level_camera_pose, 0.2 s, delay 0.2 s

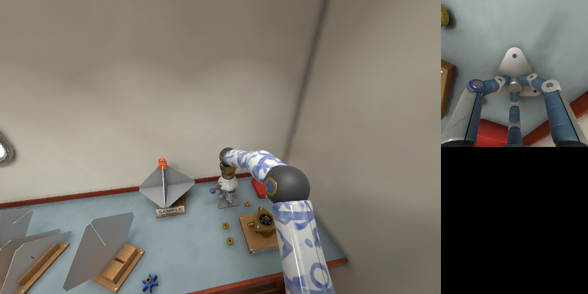R 35 648 554, 1 100 0, -19 0 98, 18, tips 0 -17 146, 15 8 146, -15 9 147. Base. Camera 668, 0 54 84, 100 0 0
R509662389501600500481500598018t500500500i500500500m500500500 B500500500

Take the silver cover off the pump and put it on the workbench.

R509661389501600500480500598024t500498500i503502500m497501500
